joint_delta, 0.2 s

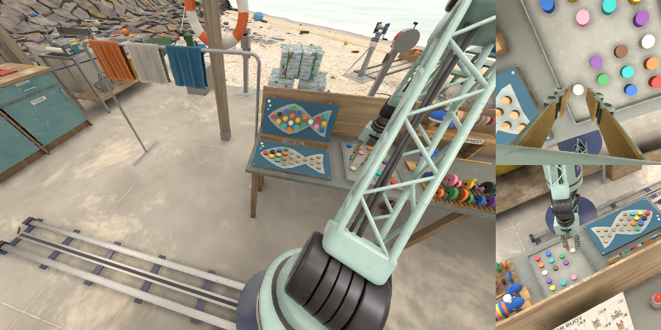R joints 65 46 104 1 30 5, 361 -693 59, 1 1 -100, -95 -32 -1, 41. Torso joints 163. Base. Camera 50 173 772, 60 -32 -73, -46 -89 0

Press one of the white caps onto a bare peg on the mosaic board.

R497501503486492515500 B500500500
